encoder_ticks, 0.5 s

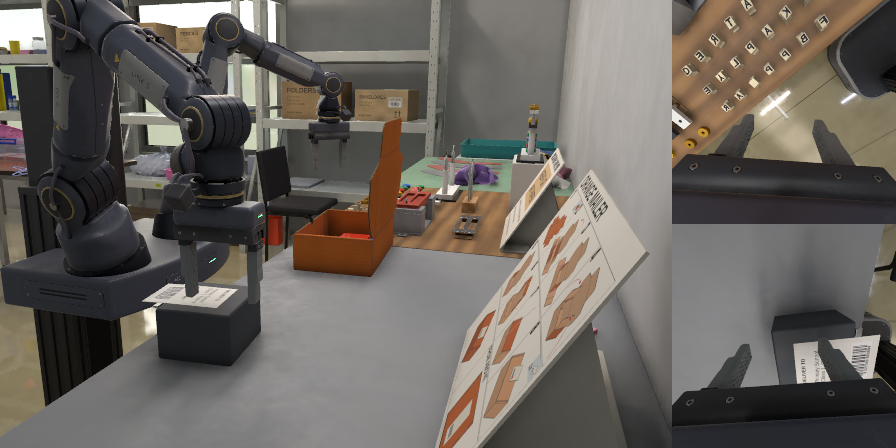R joints 2 26 -24 86 -9 63 66, 467 -404 925, 0 1 -100, -100 -7 0, 80. L joints 46 4 6 96 -17 67 -81, 311 504 972, 0 0 -100, -71 -71 0, 70. Torso joints 455. Base. Camera 837 -1050 1195, -30 92 -24, 95 31 1
2075,2338,1776,3024,1945,2766,2804,80,2577,2095,2112,3142,1856,2809,1127,70,455,0,0,2048

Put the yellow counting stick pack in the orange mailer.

2264,2421,1776,2818,2012,2839,2607,80,2577,2095,2112,3143,1856,2809,1127,70,455,0,0,2048
